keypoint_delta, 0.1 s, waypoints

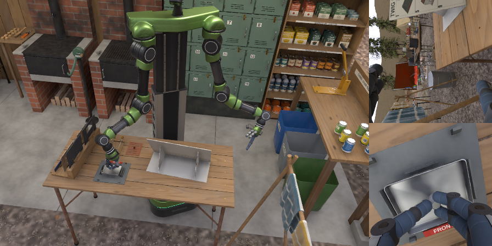R -416 1510 1339, -11 99 4, -93 -11 34, 1, tips 0 -6 144, 12 12 146, -12 12 146. L 507 1405 1512, -60 24 -77, 15 97 20, 126, tips 0 75 145, 12 -74 147, -12 -74 147. Base. Camera 1565, 3 64 77, 100 -4 0

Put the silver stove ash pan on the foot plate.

R502508500495499501504500497t500507498i500494498m500494498 L499500501502500499503501497 B501500500
